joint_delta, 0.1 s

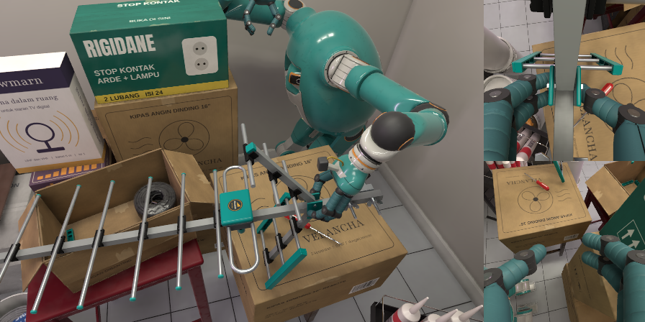R joints 116 32 -21 121 92 -98 122, 311 85 407, 21 70 -68, 98 -17 13, 39, tips 0 -29 145, 12 27 146, -12 27 147. L joints -41 89 87 74 -77 90 -121, 353 689 275, 48 -2 -88, -16 -99 -6, 20, tips 0 19 144, 12 -19 146, -12 -18 146. Torso joints 416. Camera 611 1052 865, -16 -66 -73, -97 24 0

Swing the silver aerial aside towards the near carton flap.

R499500500500500500500500t500500500i500500500m500500500 L504491487502504485489485t500471485i500522491m500522491
